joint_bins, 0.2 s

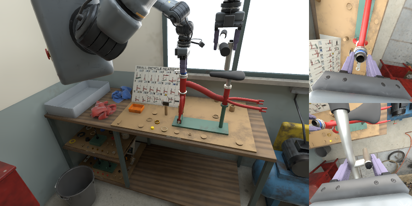R joints 138 30 -132 96 -73 38 -73, 515 -240 539, 0 0 -100, 64 -77 1, 61. L joints 117 1 -126 87 -56 29 -54, 508 2 382, 0 0 -100, -77 -64 0, 37. Torso joints 521. Base. Camera -79 -694 698, 42 75 -50, 85 -52 -6

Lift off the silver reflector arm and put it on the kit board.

128 128 128 128 128 128 128 138 135 131 132 131 124 134 128 72 128 128 128 128
